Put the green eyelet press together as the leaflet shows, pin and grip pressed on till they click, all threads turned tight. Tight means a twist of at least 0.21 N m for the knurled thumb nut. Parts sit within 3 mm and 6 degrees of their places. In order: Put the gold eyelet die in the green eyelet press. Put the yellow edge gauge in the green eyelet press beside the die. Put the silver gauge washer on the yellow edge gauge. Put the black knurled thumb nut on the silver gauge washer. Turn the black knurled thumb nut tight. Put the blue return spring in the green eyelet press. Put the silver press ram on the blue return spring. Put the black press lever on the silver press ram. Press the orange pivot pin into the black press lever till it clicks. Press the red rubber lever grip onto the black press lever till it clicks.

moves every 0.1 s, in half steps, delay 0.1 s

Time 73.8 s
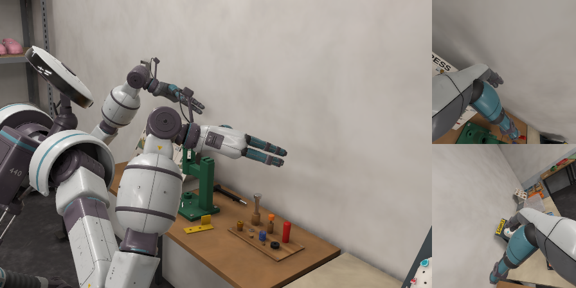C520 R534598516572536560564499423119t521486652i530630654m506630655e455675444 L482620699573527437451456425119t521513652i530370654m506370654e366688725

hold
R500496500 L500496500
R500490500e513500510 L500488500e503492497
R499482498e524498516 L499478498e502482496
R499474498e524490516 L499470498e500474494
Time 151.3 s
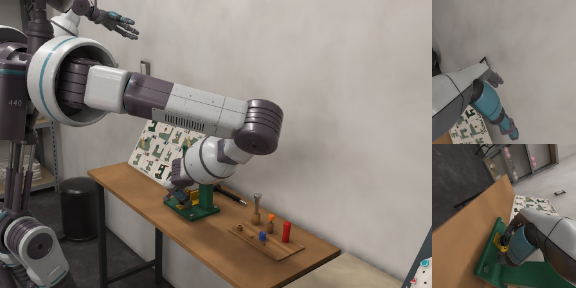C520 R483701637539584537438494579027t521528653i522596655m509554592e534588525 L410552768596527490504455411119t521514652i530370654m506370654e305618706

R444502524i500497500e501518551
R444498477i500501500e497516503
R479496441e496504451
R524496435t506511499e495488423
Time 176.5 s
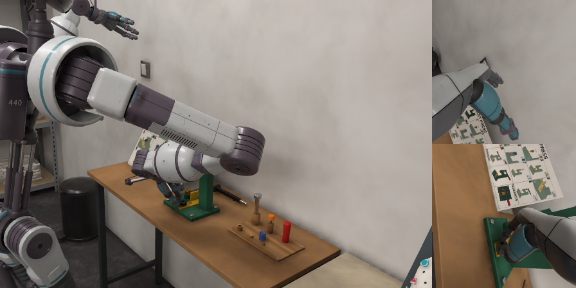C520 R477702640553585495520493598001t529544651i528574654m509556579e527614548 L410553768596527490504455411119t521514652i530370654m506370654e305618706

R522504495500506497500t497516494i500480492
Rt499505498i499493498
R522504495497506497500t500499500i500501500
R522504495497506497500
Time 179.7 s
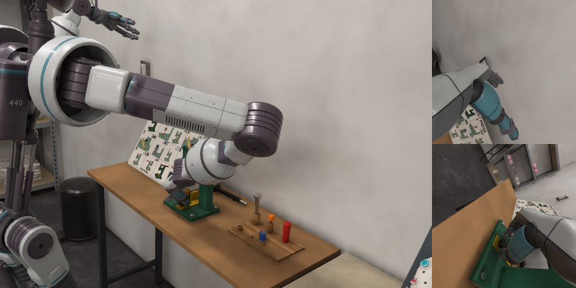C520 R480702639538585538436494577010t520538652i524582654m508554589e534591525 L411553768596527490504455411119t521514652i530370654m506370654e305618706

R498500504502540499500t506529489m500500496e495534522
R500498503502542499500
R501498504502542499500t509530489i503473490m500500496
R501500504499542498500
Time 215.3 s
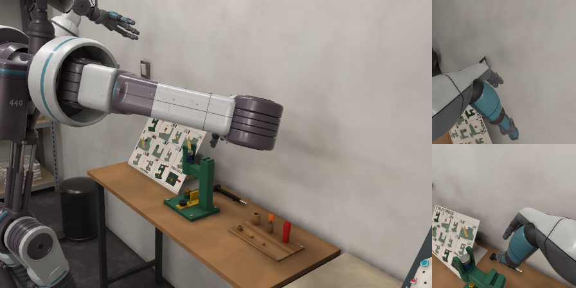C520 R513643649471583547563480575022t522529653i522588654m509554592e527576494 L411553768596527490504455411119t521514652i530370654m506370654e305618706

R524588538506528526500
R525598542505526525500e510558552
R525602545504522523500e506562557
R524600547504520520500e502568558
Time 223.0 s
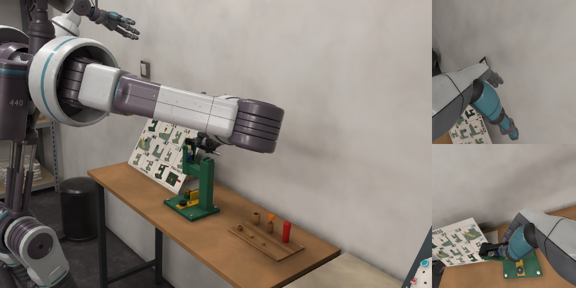C520 R496645647447563556585536539000t521544652i524573654m509556579e528579497 L411553768596527490504455411119t521514652i530370654m506370654e305618706

R503500500508500491500
R497500497511500485500
R493500495514500483500t506522492
R493502495516502481500
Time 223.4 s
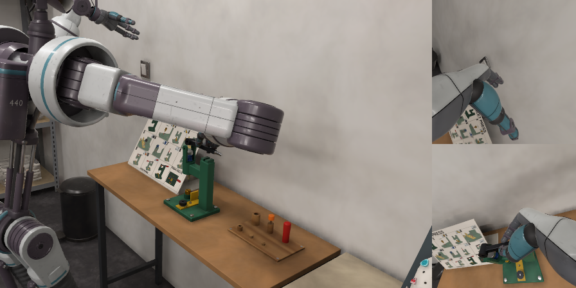C520 R497645647451564559587529541000t521545652i524573654m509556579e528580496 L411553768596527490504455411119t521514652i530370654m506370654e305618706

R495504494514502483500
R496504495514500486500
R495506497511500488500
R493508495509500489500
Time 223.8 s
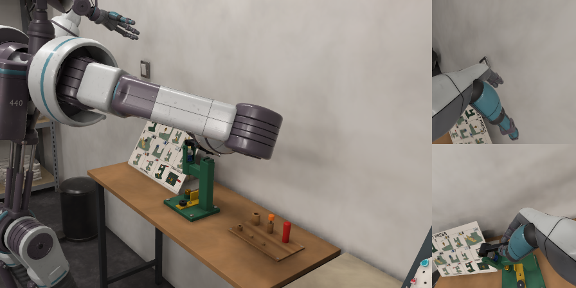C520 R496646646460563566589512543000t521544652i524573654m509556579e527582494 L411553768596527490504455411119t521514652i530370654m506370654e305618706

R495510497
R499510498
R499510498
R499510498
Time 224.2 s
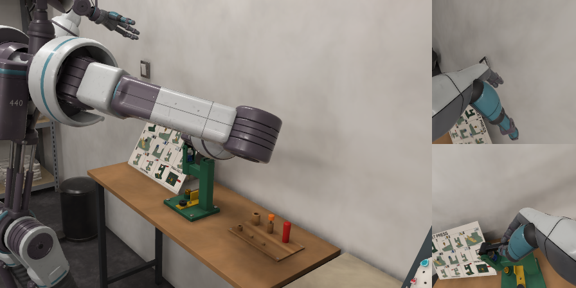C520 R495648646462562568590507544000t522544652i524573654m509556579e527583494 L411553768596527490504455411119t521514652i530370654m506370654e305618706

R500510500
R502510499
R502508499
R500506500
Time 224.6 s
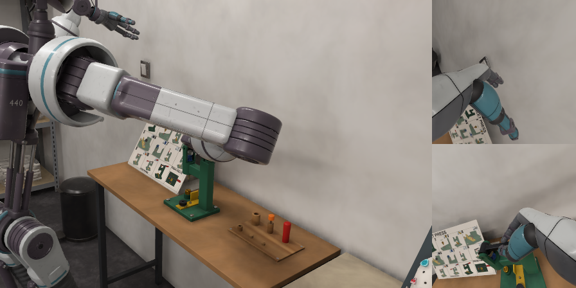C520 R495651646462562568590507544000t522544652i524573654m509556579e527584494 L411553768596527490504455411119t521514652i530370654m506370654e305618706

hold
hold
hold
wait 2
R500502500t503511496i502489496
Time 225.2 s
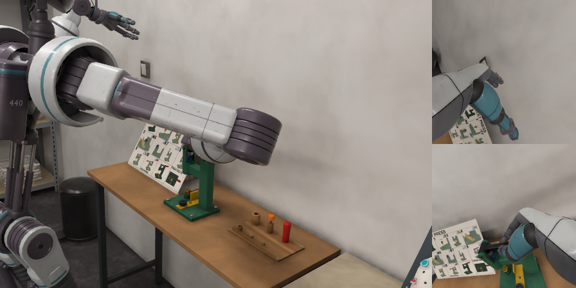C520 R495652646462562568590507544000t522544652i524573654m509556579e527585494 L411553768596527490504455411119t521514652i530370654m506370654e305618706

R500502500503500500500t501500500i500499500
Rt500499500i500501500
R500500500500500500500
Rt500500499i500501500
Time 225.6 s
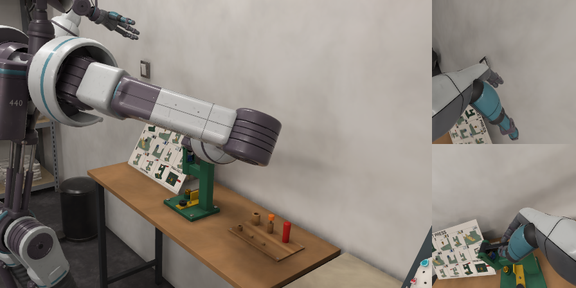C520 R495652646462561569590506544003t522542653i524574654m509556579e526585494 L411553768596527490504455411119t521514652i530370654m506370654e305618706

Rt500499500i500501500
Rt500496500i499504500
R500500500499500498500
Rt500497500m500500502
Rt500498500
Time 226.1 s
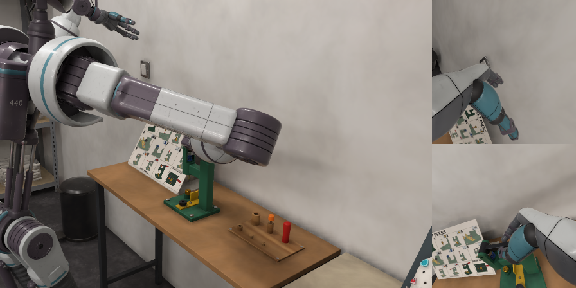C520 R495652646462562569590507544008t522539652i523578654m509556579e527585494 L411553768596527490504455411119t521514652i530370654m506370654e305618706

Ri500501500m500499508
Rt500498501i500501500m500496508
Ri500501500m500499508
Rt500498500i500502500m500501507
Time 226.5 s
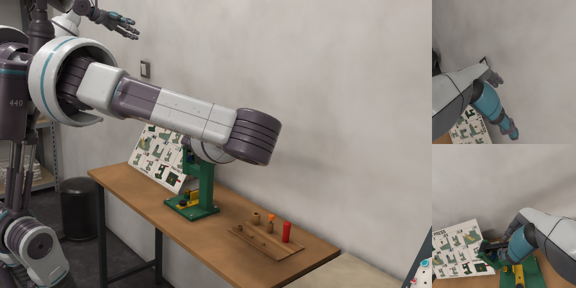C520 R495652646462562569590506544010t521537653i523579655m509554586e527585494 L411553768596527490504455411119t521514652i530370654m506370654e305618706

R503488495t500495500i499505500m500502506
R507470486t500492500i499508500m500501505
R516454476499498498500t500491500i499509500m500500502
R526446462496496493500i499506500m500500499
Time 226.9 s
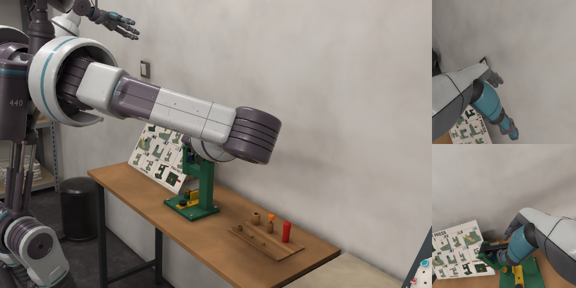C520 R496649645462562569590506544018t521531653i523585655m509555594e526583492 L411553768596527490504455411119t521514652i530370654m506370654e305618706

R539458454493492485500
R550480447488486476500
R554498446484482472500
R552504451483482470500
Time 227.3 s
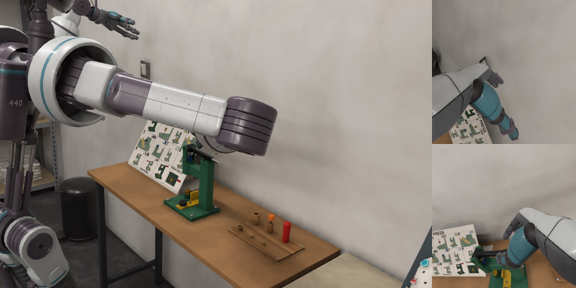C520 R504641635465570563587500549027t521526653i522591655m509555593e521574481 L411553768596527490503455411119t521514652i530370654m506370654e305618706

R547506460483482470500
R540508466483482470500
R535512470483482470500
R532516476483484470500
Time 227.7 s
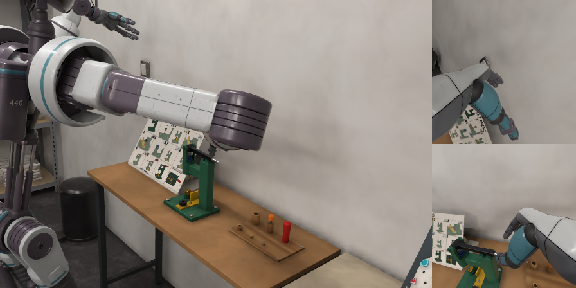C520 R515643625476585547577487562027t521526653i522591655m509555593e517568473 L411553768596527490504455411119t521514652i530370654m506370654e305618706

R530518480483484470500
R526518484483482470500
R524520485483482470500
R524524488483484470500
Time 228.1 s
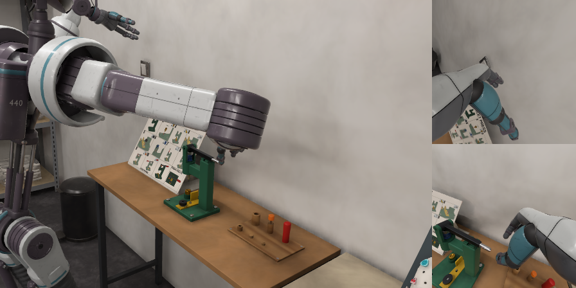C520 R521647620489593535566481572027t521526653i522591655m509555593e517568473 L411553768596527490504455411119t521514652i530370654m506370654e305618706

R524528488483484470500
R525528487483482470500
R528530484483482470500
R531532481483482470500
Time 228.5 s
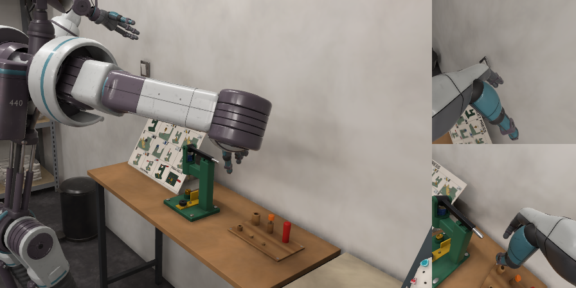C520 R527653617507597522552478583027t521526653i522591655m509555593e518569474 L411553768596527490504455411119t521514652i530370654m506370654e305618706

R535536476483484470500
R541538474483484470500
R545540473483482470500
R546544471483482470500
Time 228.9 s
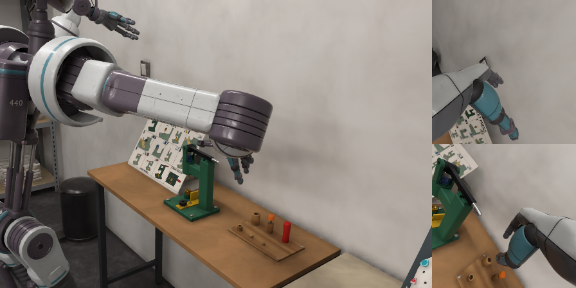C520 R536660611526596511536479591027t521526653i522591655m509555593e518570475 L411553768596527490504455411119t521514652i530370654m506370654e305618706

R549548472484482469500
R551552470483482470500
R552558472483484470500
R552564475484484472500
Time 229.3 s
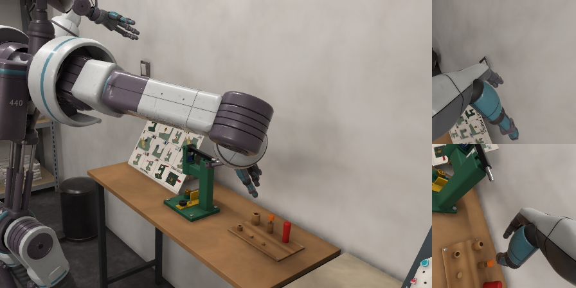C520 R547670605545589505519486597027t521526653i522591655m509555593e518572476 L411553768596527490504455411119t521514652i530370654m506370654e305618706

R541564484488488479500
R528558492494494490500
R514538498
R504516499
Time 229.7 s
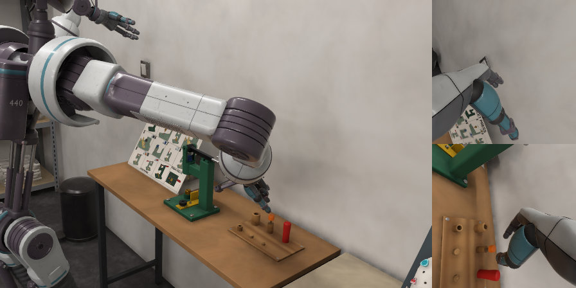C520 R557684601558581502508492599027t521526653i522591655m509555593e521577480 L411553768596527490504455411119t521514652i530370654m506370654e305618706

hold
hold
hold
hold
